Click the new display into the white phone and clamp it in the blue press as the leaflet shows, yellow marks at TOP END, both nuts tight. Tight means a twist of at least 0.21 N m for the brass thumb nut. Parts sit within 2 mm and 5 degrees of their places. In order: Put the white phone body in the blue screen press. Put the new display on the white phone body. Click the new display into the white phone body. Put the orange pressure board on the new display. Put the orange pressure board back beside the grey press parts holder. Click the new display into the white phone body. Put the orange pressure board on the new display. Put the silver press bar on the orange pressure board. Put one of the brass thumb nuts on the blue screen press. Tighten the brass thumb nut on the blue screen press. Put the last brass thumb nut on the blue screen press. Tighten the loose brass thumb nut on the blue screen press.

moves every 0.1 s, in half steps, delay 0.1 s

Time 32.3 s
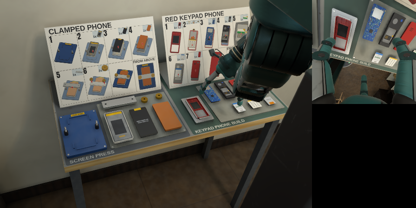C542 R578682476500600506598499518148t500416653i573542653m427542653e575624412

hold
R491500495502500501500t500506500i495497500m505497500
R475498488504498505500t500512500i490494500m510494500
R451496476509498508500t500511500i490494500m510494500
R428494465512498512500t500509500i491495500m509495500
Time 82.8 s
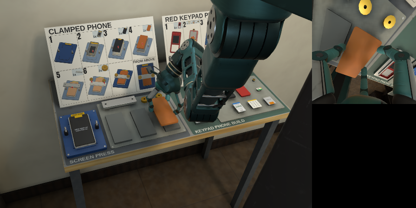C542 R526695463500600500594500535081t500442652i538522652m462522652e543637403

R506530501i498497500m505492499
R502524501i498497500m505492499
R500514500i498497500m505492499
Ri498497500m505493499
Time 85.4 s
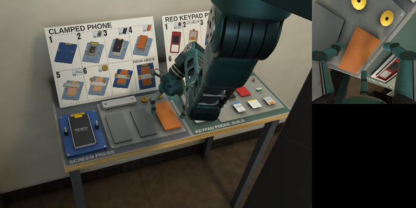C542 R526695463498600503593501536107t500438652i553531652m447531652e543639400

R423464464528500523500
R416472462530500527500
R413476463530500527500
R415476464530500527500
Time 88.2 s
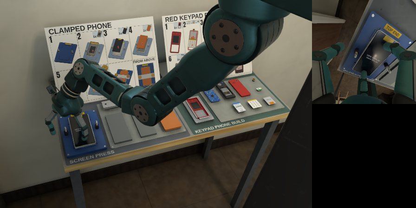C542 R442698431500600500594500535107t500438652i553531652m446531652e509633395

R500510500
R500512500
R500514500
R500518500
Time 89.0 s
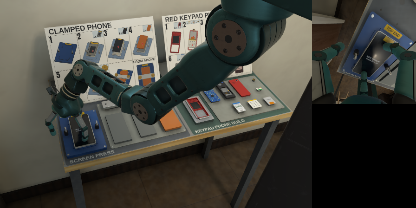C542 R442698431501600501594499535108t500438652i552530652m445532652e508632396

hold
R503526499i502501502m503498502
R503528499i503502502m504498502
hold
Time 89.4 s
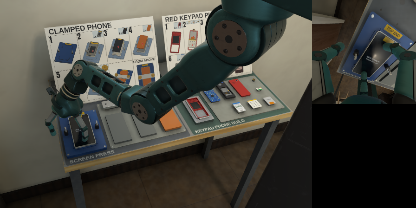C542 R442699431501600501594499534108t500438652i552530652m444532652e507632396

Rm505497502
Ri504502501
hold
Ri505503501m506497502
hold
R503532499m506496502
hold
R503534499i506503500m507496502
hold
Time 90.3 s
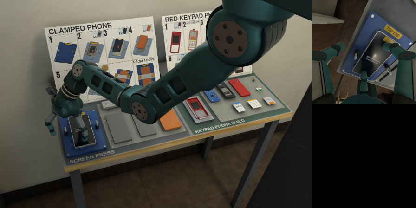C542 R442699431502600501594498535108t500438652i552530653m445532652e507632396

hold
R503516499t500501500i503502500m505497501
R503496499498500503500
R504470500500502504500
R512446503504502505500
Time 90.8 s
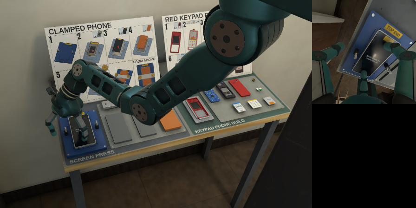C542 R442696431501600500594499534106t500438652i555532653m449530653e509633395

R536444505515506506500i499499500m499501499
R559456509525510508500i498499500m498501499
R574472513533514510500
R579482519536516510500
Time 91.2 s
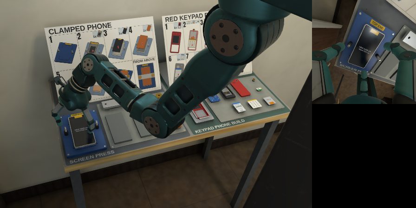C542 R452687434496599516596499528106t500439652i554531653m448530652e520640386

R582486518538518511500
R584486519538516511500
R589486518537514512500
R595488521534514513500
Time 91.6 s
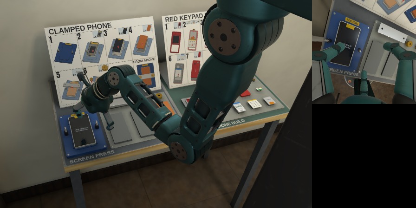C542 R469683438491590542598502517106t500439652i554531653m447530652e538645371

R598492523531512514500
R601496525528510512500
R606498525524508510500
R608500526521508508500
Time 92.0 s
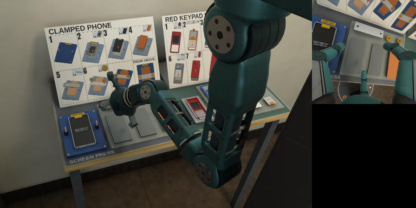C542 R490682443487579559599508511106t500439652i554531653m447530652e550644355

R603504526517506507500
R597504524513506505500
R586506523510504503500
R576506521508504502500
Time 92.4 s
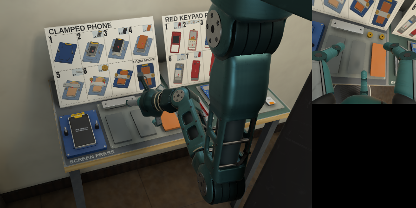C542 R510682448485573567599512509106t500439652i554531653m447530652e546643345

R562506518506502501500
R550504513504502500500
R536502510
R524502507
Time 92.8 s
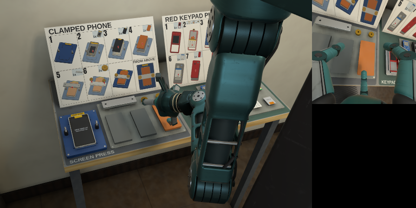C542 R521683451485570570599513508106t500439652i554531653m447530652e541643346

R511502504
hold
R500500500
hold
R500500500
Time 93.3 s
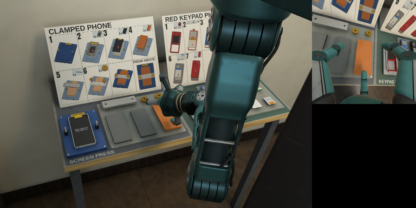C542 R523683451486570570599513508106t500439652i554531653m447530652e541643347

R501504505493498496500
R503508511484494491500
R504514521471488486500
R506520529460484481500
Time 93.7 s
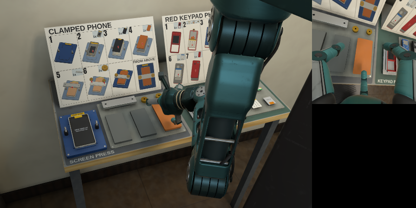C542 R523685453487578562599508511106t500439652i554531653m447530652e542645354

R508522535451482476500
R508524535449480477500
R508522535448478479500
R507522532450480482500
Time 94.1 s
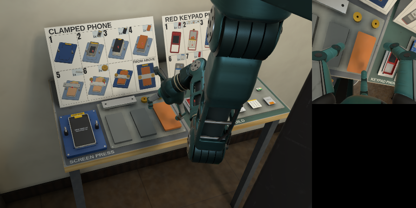C542 R525690459494595529597499524106t500439652i553531653m447530652e543644381

R506522529456482488500
R506524522464484490500
R505530515474488494500
R502538508486494496500
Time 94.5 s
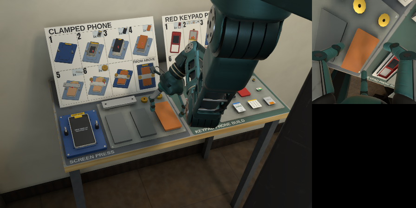C542 R527696463500600502594499535106t500439652i553531653m447530652e543638402

R501536503494498499500
R500526500
R500514500
hold
